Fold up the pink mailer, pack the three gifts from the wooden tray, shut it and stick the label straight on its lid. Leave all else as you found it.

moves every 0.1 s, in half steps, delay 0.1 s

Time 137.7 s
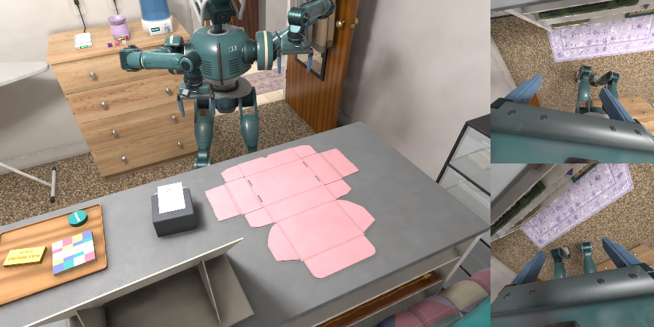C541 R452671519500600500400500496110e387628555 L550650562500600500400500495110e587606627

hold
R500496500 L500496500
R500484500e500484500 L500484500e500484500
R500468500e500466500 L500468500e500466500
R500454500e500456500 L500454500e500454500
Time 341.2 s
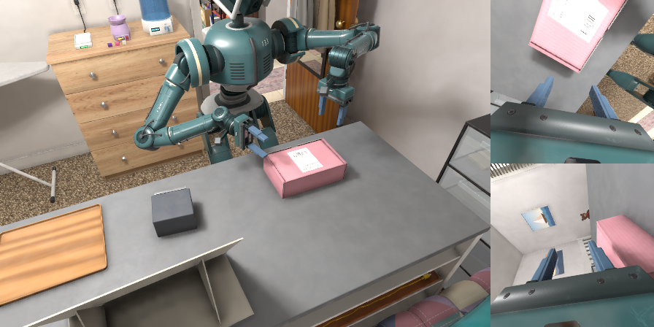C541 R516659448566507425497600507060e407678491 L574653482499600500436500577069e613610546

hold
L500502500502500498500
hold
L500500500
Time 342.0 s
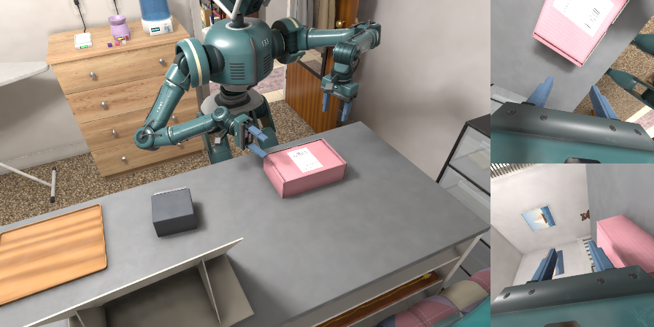C541 R516659448566507425497600507060e408678491 L576652483500600501434500575069e613609547

hold
hold
hold
hold
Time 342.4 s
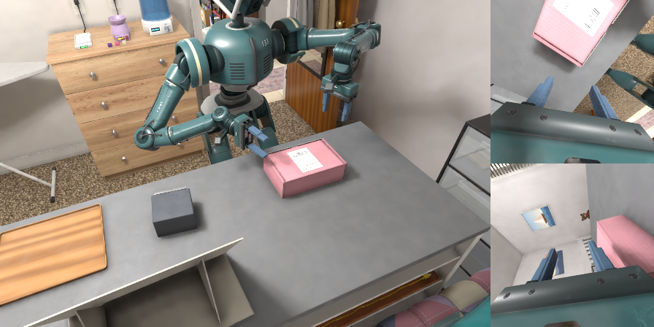C541 R516659448566507425497600507060e408678491 L576652483500600500434500575069e613609547

done
